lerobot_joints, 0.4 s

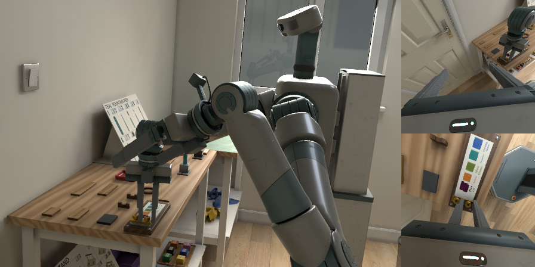R joints 65 -15 -75 85 -117 108 172, 464 227 820, 0 0 -100, -98 -17 0, 27. L joints -22 58 75 132 -83 91 -11, 391 522 1087, 76 -26 -59, -43 -89 -15, 128. Torso joints 641. Base. Camera 113 1365 1349, 18 -96 -22, -98 -19 7
{"right_j1.pos": 65.3, "right_j2.pos": -14.5, "right_j3.pos": -74.9, "right_j4.pos": 84.8, "right_j5.pos": -117.3, "right_j6.pos": 107.5, "right_j7.pos": 171.8, "right_grip.pos": 21, "left_j1.pos": -22.1, "left_j2.pos": 57.8, "left_j3.pos": 74.6, "left_j4.pos": 132.5, "left_j5.pos": -82.7, "left_j6.pos": 91.3, "left_j7.pos": -10.8, "left_grip.pos": 100, "t1.pos": 640.8, "forward.pos": 0.0, "left.pos": 0.0, "turn_left.pos": 0.0}

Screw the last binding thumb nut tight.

{"right_j1.pos": 65.9, "right_j2.pos": -14.4, "right_j3.pos": -75.7, "right_j4.pos": 84.8, "right_j5.pos": -116.3, "right_j6.pos": 106.8, "right_j7.pos": 168.0, "right_grip.pos": 17, "left_j1.pos": -22.1, "left_j2.pos": 57.7, "left_j3.pos": 74.6, "left_j4.pos": 132.5, "left_j5.pos": -82.7, "left_j6.pos": 91.3, "left_j7.pos": -10.9, "left_grip.pos": 100, "t1.pos": 641.2, "forward.pos": -0.1, "left.pos": 0.1, "turn_left.pos": 0.0}
